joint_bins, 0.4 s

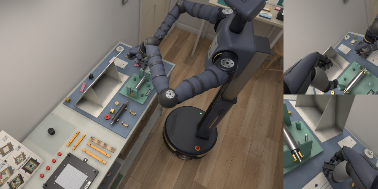R joints 80 31 -116 92 48 -36 79, 549 -72 59, -16 18 -97, 97 22 -12, 6, tips 15 32 124, 16 62 125, 7 45 63, -10 43 56, -22 42 51. L joints 84 47 -75 112 68 -71 36, 541 121 321, 0 0 -100, -87 50 0, 43, tips 15 -18 124, 22 -75 125, 4 -75 125, -12 -76 122, -28 -78 109. Torso joints 837. Base. Camera 325 973 1194, 12 -56 -82, -97 -25 4

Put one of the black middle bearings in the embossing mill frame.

143 115 108 123 134 140 84 0 128 128 128 128 128 128 128 128 128 128 128 128 128 128 128 128 128 128 128 127 128 128 113 128 128 128 128 128 128 128 128 128 128 128 128 128 128 128 129 128 128 128
